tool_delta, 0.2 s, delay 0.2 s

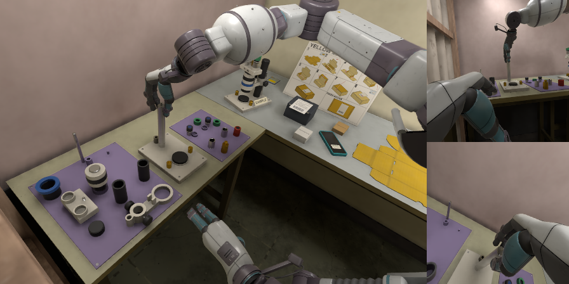R -114 451 663, 0 100 1, -73 -1 69, 30, tips 21 33 153, 34 83 155, 9 84 155. L 87 605 341, -5 73 68, 78 46 -43, 119, tips 21 14 152, 30 -130 154, 6 -130 154. Base. Camera 636, 8 65 75, 99 -13 0

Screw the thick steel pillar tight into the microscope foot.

R499500500499502421498t500500500i500500500m500499500 L500500500500500500500t500500500i500500500m500500500 B500500500
